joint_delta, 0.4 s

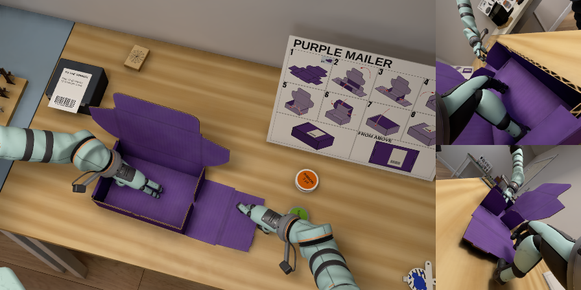R joints 76 70 -106 83 0 44 47, 509 -243 20, 12 36 -93, 29 88 38, 29, tips 13 11 91, 13 69 91, 5 36 63. L joints 90 43 -105 88 -62 27 119, 498 40 13, 8 -2 -100, -3 100 -2, 81, tips 15 8 102, 18 -89 104, 4 -89 105. Torso joints 230. Base. Camera 132 -304 1346, 37 14 -92, 32 -95 -1

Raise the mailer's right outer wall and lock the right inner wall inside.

R499492495491496496503501t500500500i500500500m500500500 L494489496487499501499500t502498501i500501500m498496501 B500500500
